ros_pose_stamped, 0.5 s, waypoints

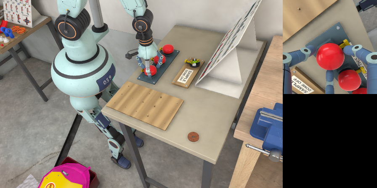R 282 79 43, -2 1 -100, -40 91 2, 63, tips 0 -40 146, 34 19 146, -34 20 147. Base. Camera 750 -600 744, -44 54 -72, 86 49 -16
pose: {position: {x: 0.2821, y: 0.0793, z: 0.0429}, orientation: {x: 0.206, y: -0.978, z: -0.006, w: 0.010}}
gripper: {position: 0.0630}
thumb: {thumb_x: 0.0000, thumb_y: -0.0397, thumb_z: 0.1463}
index: {index_x: 0.0340, index_y: 0.0194, index_z: 0.1461}
middle: {middle_x: -0.0344, middle_y: 0.0197, middle_z: 0.1466}
base: {forward: 0.0000, left: 0.0000, turn_left: 0.000}

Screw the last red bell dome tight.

pose: {position: {x: 0.2822, y: 0.0792, z: 0.0438}, orientation: {x: 0.677, y: -0.736, z: -0.010, w: 0.005}}
thumb: {thumb_x: 0.0000, thumb_y: -0.0391, thumb_z: 0.1463}
index: {index_x: 0.0342, index_y: 0.0195, index_z: 0.1461}
middle: {middle_x: -0.0346, middle_y: 0.0199, middle_z: 0.1466}
base: {forward: -0.0002, left: 0.0000, turn_left: 0.000}
